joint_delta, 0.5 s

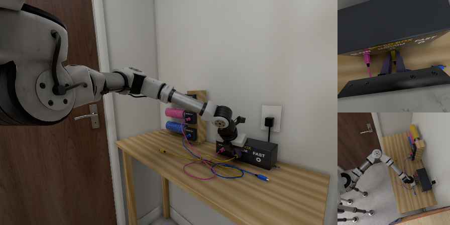R joints -29 96 114 98 123 51 -76, 857 -166 46, 55 -11 -82, -18 -98 2, 12. Torso joints 688. Base. Camera 190 -327 345, 77 62 -16, 62 -78 -4

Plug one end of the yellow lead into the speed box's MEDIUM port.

R513495500468489491520488 B500500500
